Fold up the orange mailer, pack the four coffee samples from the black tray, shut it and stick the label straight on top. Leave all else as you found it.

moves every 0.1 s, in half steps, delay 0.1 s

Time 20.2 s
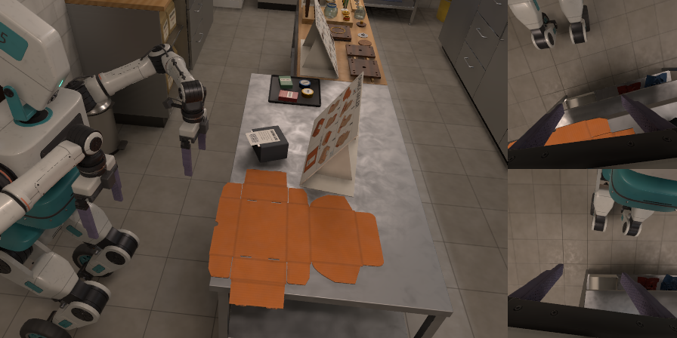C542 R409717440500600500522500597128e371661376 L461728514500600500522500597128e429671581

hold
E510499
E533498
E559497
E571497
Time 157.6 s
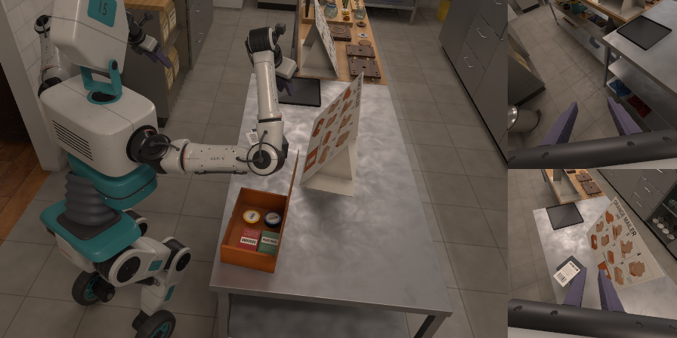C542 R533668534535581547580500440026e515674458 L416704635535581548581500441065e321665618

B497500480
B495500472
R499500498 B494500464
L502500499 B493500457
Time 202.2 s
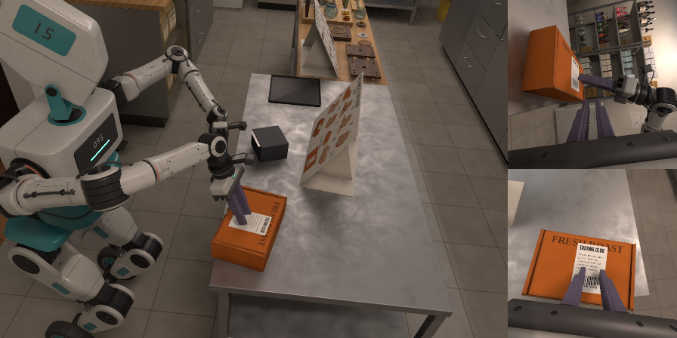C542 R503732457536592489470500405030e426661412 L486719488515512402502401488014e434687612

R492526503
R498522502
R498514502
hold
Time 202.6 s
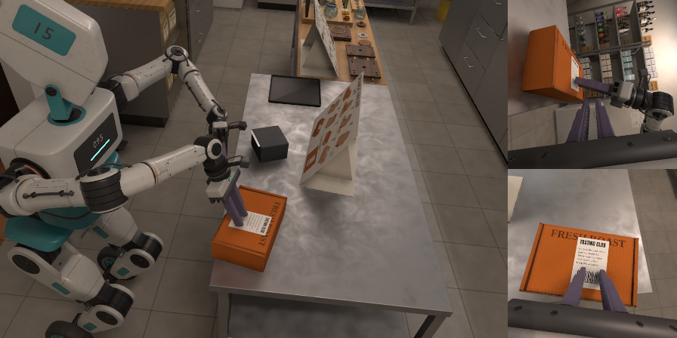C542 R501735457537592488470500405030e426661411 L486719488515512402502401488014e434687612

hold
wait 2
R498498502500500502520 L500490500500500500537
R498478500 L502476500
R493446491 L502460502
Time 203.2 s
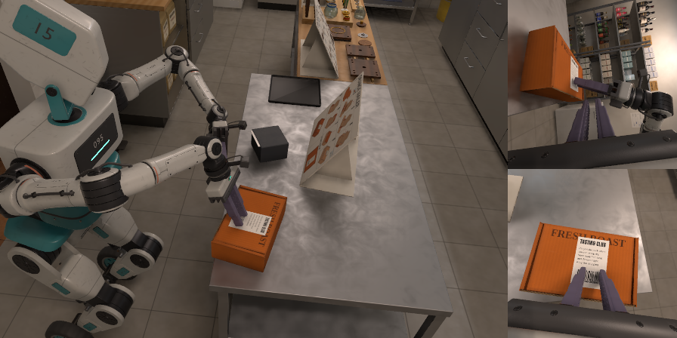C542 R501735457536592488470500405030e425661411 L486717488515513402502401488014e433687612

R480426478 L499450506504500498500
R460434458500500498500 L502448522517502494500
R442454440e445460430 L506456539529502487500
R433464431498500498500 L509474551540500484500e466464515
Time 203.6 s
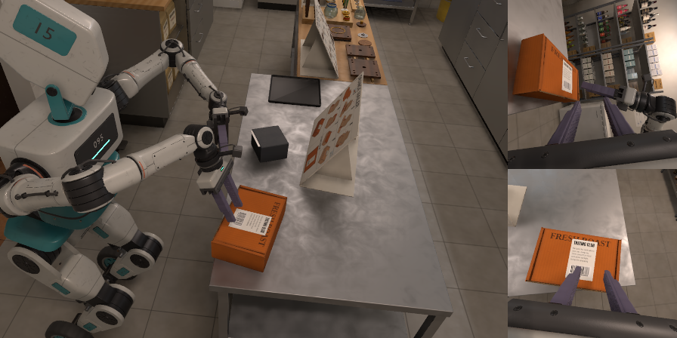C542 R494721451537592488470500405050e420654405 L487707492515520403498402479051e430681614

R431468429498500498500 L512490560544500484500e473484513
R431472429498500498500 L516498564544498484500e481490508
R431472427498500498500 L516498564546500485500e487488505
R429472427 L514498564546500483500e494492501
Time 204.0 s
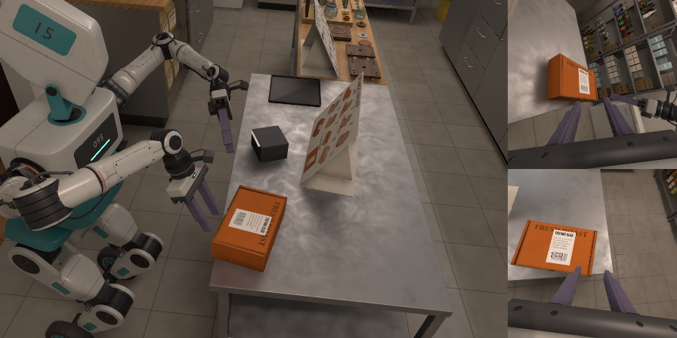C542 R479714435540591488471500404050e405648388 L489704505520548415486415449051e424676617

R431472429498500500500 L514498564544500484500e500492498
R436474433498500498500 L513496556538500486500e504494496
R444478442 L510496545531500489500e504492496
R458484456 L507498533523500492500
